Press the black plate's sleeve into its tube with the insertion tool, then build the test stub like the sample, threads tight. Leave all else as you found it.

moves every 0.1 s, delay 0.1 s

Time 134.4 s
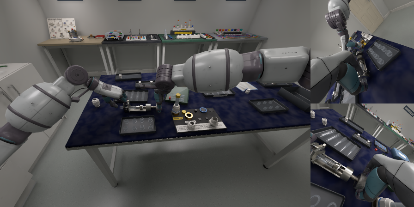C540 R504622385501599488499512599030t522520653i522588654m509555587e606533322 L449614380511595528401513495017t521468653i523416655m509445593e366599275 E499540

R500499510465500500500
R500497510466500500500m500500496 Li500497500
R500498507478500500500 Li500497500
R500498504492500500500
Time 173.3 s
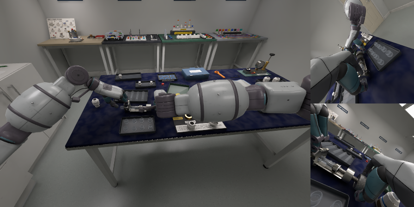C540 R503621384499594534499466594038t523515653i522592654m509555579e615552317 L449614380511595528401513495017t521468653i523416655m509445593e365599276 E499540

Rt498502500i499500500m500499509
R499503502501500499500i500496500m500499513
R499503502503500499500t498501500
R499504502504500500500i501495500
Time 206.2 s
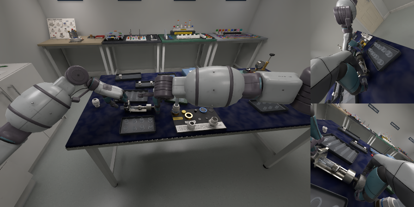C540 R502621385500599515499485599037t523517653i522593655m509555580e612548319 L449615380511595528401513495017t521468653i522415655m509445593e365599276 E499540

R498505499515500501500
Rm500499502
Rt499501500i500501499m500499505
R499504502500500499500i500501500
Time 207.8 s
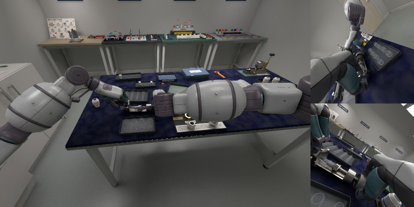C540 R502621384500595530499470595030t522520653i522588654m509554588e614554317 L449614380511595528401513495017t521468653i522415655m509445593e365599276 E499540

R500502510466500500500t502536491m500500496e490495506 Li503507499
R500502510463500500500e481492511
R499502510463500500500m500500496e475491514
R499503510463500500500e468496516
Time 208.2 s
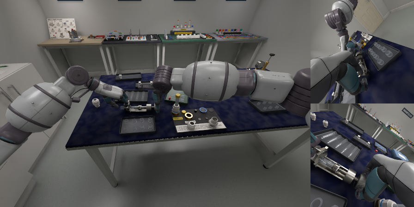C540 R502622385501599484499516599030t522520653i522588654m509554584e609551320 L450615380511595528401513495017t521468653i523416655m509445593e365599276 E499540

R499502510463500500500m500500496e461502517
R499500510463500500500e453506518
R499498508469500500500m500501498
R499498506482500500500
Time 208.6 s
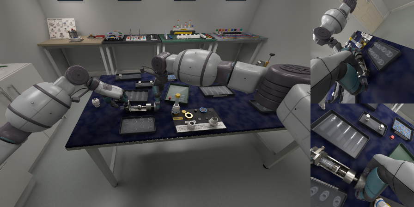C540 R502621386501577436499564577030t523521653i522588654m509554579e593551327 L449614380511595528401513495017t521468653i523416655m509445593e366599276 E499540

hold
hold
Li502506500
R500501502498500500500t500521496i503480495
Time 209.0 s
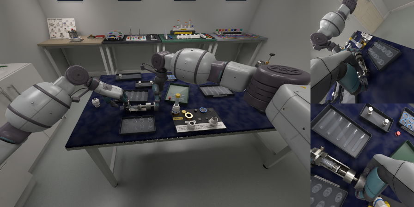C540 R502620386501571430499570571030t523521653i522589654m509555579e587553329 L449614380511595528401513495017t521468653i523417654m509445593e365599276 E499540

R500501503496500500500t500504500i500496500 Li502505500
R500502502501500500500t500499500i500500501
R500503500517500500500i500499500
R501504496531500500500t500499500i500500499
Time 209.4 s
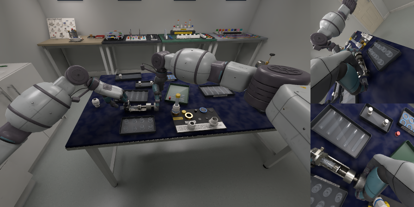C540 R502620386501574433499567574032t523520654i522590655m509555579e587553329 L450614379511595528401513495017t521468653i523416655m509445593e366599275 E499540

R501504494536500500500t501499500i500501499e548489482
R500504493537500501500t501498500i500503500e542492482
R499504493537499501500e533497484
R499504494536499500500e523498488
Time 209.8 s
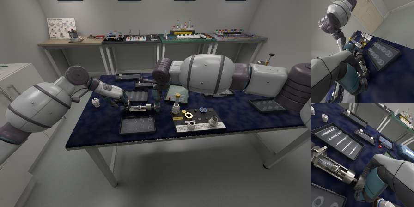C540 R502621386501598480499520598037t523516654i522592654m509555579e605549322 L449615380511595528401513495017t521468653i523415655m509445593e366599276 E499540

R499505494534500500500t500501499e516506491
R498506494533500501500t500502499e512518492
R498506497524499501500e505518495
R498504500
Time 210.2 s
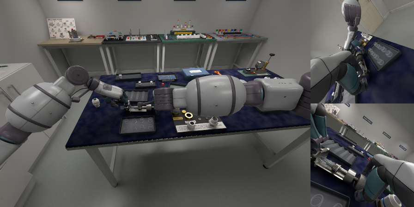C540 R502622384499596530498470596037t524517653i522593655m509555579e613551318 L449614380511595528401513495017t521468653i523415655m509445593e366599276 E499540

R499503502502500500500t499502501m500499502
hold
Rt498502500i500499500m500499509
R499504502501500499500t498501500i500496500m500500513
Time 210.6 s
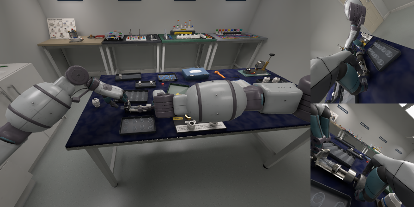C540 R502621384499594534498466594036t523517654i522593655m509554581e614553317 L449615380511595528401513495017t521468653i523415655m509445593e366599276 E499540

R499504502503500500500i500495500
R499504502504500500500t499500500i501495500
R500505502504500500500i500499500
Rt500511499i501492499m500500499
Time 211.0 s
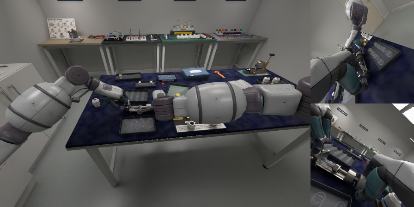C540 R502621384499592538498462592035t522517653i522589655m509554593e614554317 L449615380511595528401513495017t521468653i523415655m509445593e366599276 E499540

R500506503498500499500t501524496i503480495m500500496
R500505505493500499500t502534493i505469491 Li502507499
R500504506489500500500t502533493i505469490m500500496
R500503508480500500500t502535492i505468490m500500496e497496502
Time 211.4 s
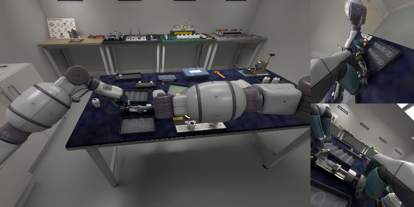C540 R502621384499594535498465594031t522519653i523587654m509554590e614554317 L449615380511595528401513495017t521468653i523415655m509445593e366599276 E499540

R500502510470500499500i505469491m500500496e492495505
R499502510464500499500m500500496e486490509
R499502510463500500500i504470491m500500496e480488512
R499502510463500500500
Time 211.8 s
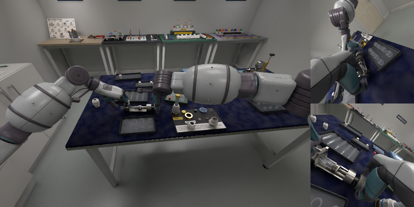C540 R502622385501600492499508600031t523519653i524586654m509555584e610551319 L450615380511595528401513495017t521468653i523415655m509445593e366599276 E499540

R499503510463500500500m500500496
R500501510463500500500
R500498510464500500500
R499497508474500500500m500501499
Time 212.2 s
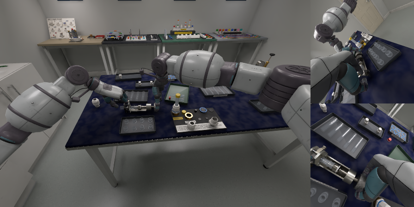C540 R502622386501582442498558582031t523519653i522587654m509555580e596551326 L450614380511595528401513495017t521468653i523416654m509445593e366599276 E499540

R499498505488500500500
hold
Li502506500
Rt501531493i505471491
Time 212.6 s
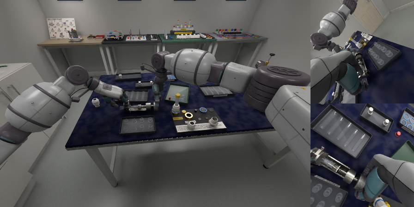C540 R501620386501571430499570571031t523520653i522587654m509555579e587553329 L449614380511595528401513495017t521468653i523417654m509445593e365599276 E499540

R501501503497500500500t500514498i502487497
R500500503496500500500t500499500i500500501
R500502501507500500500i499500500e512493497 Li502505501
R500504499523500500500t500498500i500499499
R501504495534500500500t500499500 Li502505500
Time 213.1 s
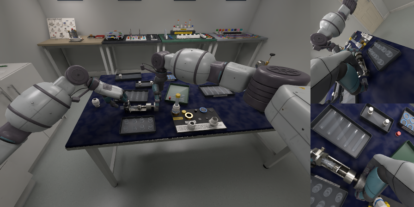C540 R501620386501574432499568573033t523519653i522590655m509556579e588552328 L450614379511595528401513495017t521468653i523416655m509445593e366599275 E499540

R501504493537500500500t500498500i500502500
R500505493538500500500t500498500i499503501
R499504494538500501500e530499485
R499504494536500501500i500501500e521499489
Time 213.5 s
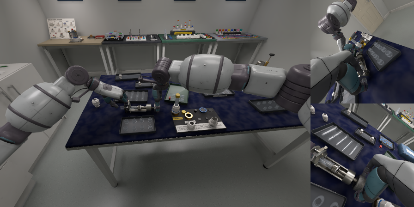C540 R502621386501596472499528596037t523515653i522590654m509556579e606550322 L449614380511595528401513495017t521468653i523416655m509445593e365599276 E499540

R499504494534499500500t501501500e513507492
R498505495530499500500t501502500e508517494 Li502506499
R498505498517500501500
hold
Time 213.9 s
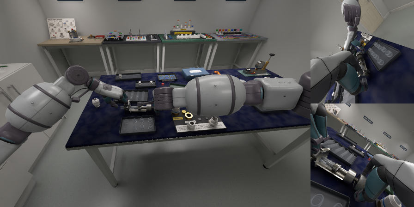C540 R502621384500596530498470596039t523514653i522592655m509556579e613552318 L449614380511595528401513495017t521468653i522415655m509445593e365599276 E499540

R499505503501500500500
hold
hold
R499505503502500500500t498501500i500498500m500499514
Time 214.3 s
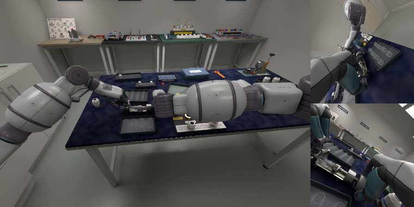C540 R502621384499594534498466594038t523515653i522592655m509556579e614553317 L449614380511595528401513495017t521468653i523415655m509445593e365599276 E499540

R499505502504500500500i500495500
R500505502504500499500
R500506502504500499500i501495500
R500506503501500500500i501495500
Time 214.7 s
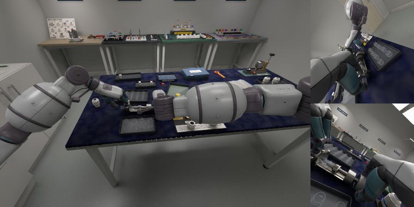C540 R502621384499592538498462592036t522515653i522588655m509554592e614554317 L449614380511595528401513495018t521468653i522415655m509445593e366599276 E499540

R500507504497500500500t500506500i501495499 Li502507499
R500506505492500499500t500519498i502483496m500500497
R500505506487500499500t501532494i504473491m500499496
R500503508478500499500t502535493i505469490e495496503
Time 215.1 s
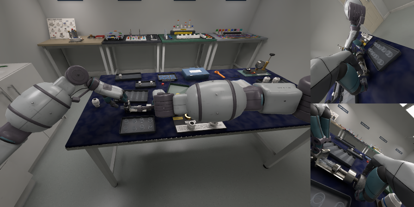C540 R502621384499595531498469595033t523517653i523586654m509555591e614554317 L450614380511595528401513495017t521468653i523415654m509445593e365599276 E499540

R500501510469500500500t501535493i505468490m500500496e490494506
R499500511464500500500t501536492i505470490m500500496
R499501511463500500500m500500496
R499501511463500500500m500500496 Li502507500
